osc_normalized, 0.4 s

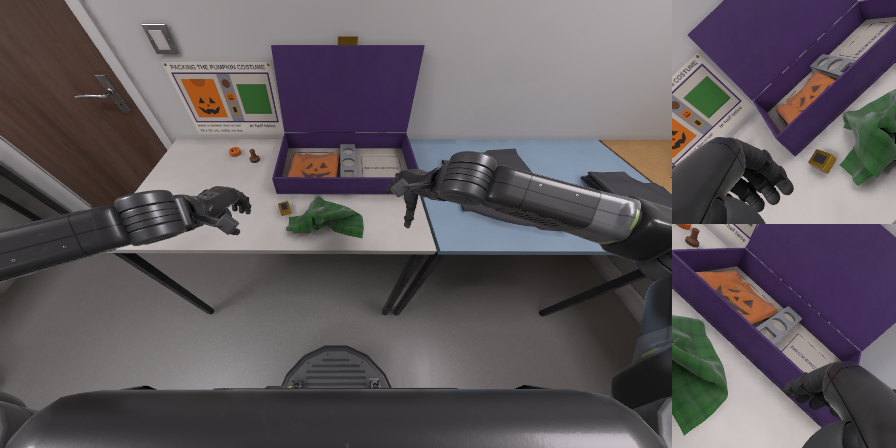R 459 -167 994, 7 7 -99, 98 19 9, 96, tips 15 -12 123, 21 104 125, 4 106 125, -12 106 121, -27 101 104. L 412 234 991, 18 -3 -98, -97 18 -18, 44, tips 15 -18 125, 21 -76 125, 4 -76 126, -13 -77 122, -28 -78 109. Base. Head 0 52. Camera 65 -3 1424, 61 0 -79, 0 -100 0

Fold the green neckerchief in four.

[0.025, 0.016, -0.009, -0.002, 0.004, 0.000, -1.00, 0.000, 0.000, 0.000, 0.000, 0.000, 0.000, 0.000, 0.000, 0.000, 0.000, 0.000, 0.000, 0.000, 0.000, 0.000, 0.024, 0.016, -0.014, -0.001, 0.003, 0.000, 0.08, 0.000, 0.000, 0.000, 0.000, 0.000, 0.000, 0.000, 0.000, 0.000, 0.000, 0.000, 0.000, 0.000, 0.000, 0.000, -0.014, -0.006, 0.001, 0.000, 0.000]
